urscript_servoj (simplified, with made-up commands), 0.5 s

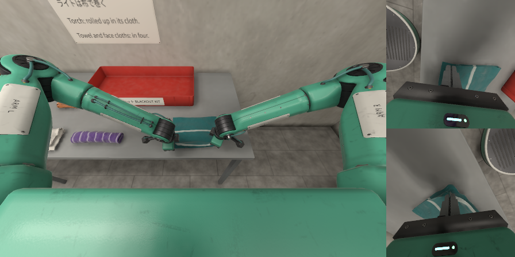R joints 92 32 -123 123 -124 65 -142, 467 -123 28, 25 0 -97, -86 45 -22, 2. L joints 94 29 -126 125 55 -65 20, 451 110 29, 26 1 -96, 96 4 26, 2. Torso joints 647. Base. Head 0 55. Camera 128 0 627, 57 0 -82, 0 -100 0
right: servoj([1.5976, 0.5667, -2.1419, 2.1449, -2.1597, 1.1316, -2.4708])
right: rq_move(250)
left: servoj([1.6352, 0.4980, -2.1961, 2.1787, 0.9577, -1.1281, 0.3560])
left: rq_move(250)
set_torso([0.647])
set_base([0.000, 0.000, 0.0000])
set_head([-0.0002, 0.9597])

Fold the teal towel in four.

right: servoj([1.6027, 0.5684, -2.1397, 2.1453, -2.1509, 1.1316, -2.4760])
right: rq_move(126)
left: servoj([1.6381, 0.4985, -2.1940, 2.1850, 0.9536, -1.1342, 0.3615])
left: rq_move(125)
set_base([0.000, 0.000, -0.0001])
